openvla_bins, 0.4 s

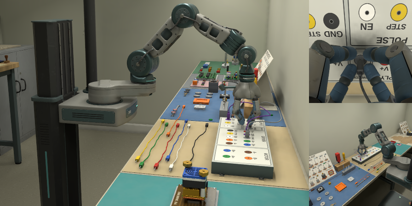R 368 69 1577, 3 97 23, 84 -15 52, 23, tips 0 -21 156, 19 0 156, 0 20 156, -22 0 156. Base. Camera 525, 1 -97 -24

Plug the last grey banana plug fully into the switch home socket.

138 118 123 129 127 134 48 128 130 128 127 128 129 128 127 128 128 128 128 128 128 128
